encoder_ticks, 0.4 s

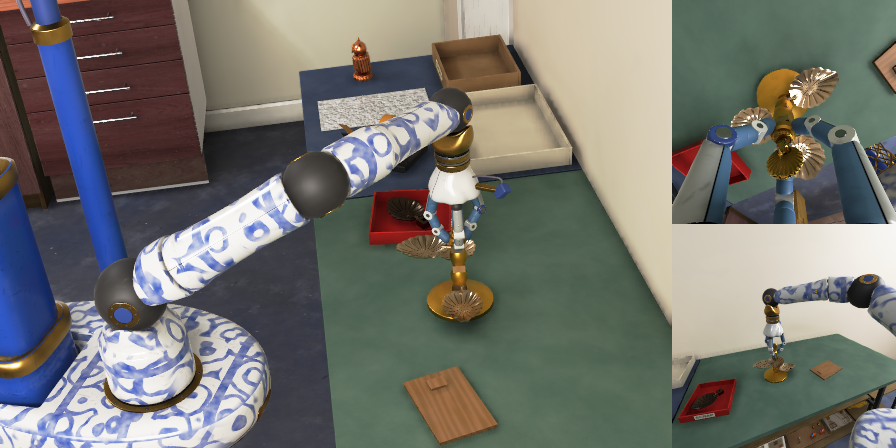R joints -12 60 65 68 127 -82 24, 484 389 142, 0 1 -100, -69 -72 -1, 22, tips 0 -19 146, 16 9 145, -16 10 145. Torso joints 516. Base. Camera 806 -1113 1159, -29 80 -53, 96 28 -10
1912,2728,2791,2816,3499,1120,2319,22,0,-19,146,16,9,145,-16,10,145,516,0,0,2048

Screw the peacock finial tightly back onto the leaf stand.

1905,2715,2764,2822,3521,1136,2483,7,0,-6,139,-2,4,136,-3,-8,136,516,0,0,2048
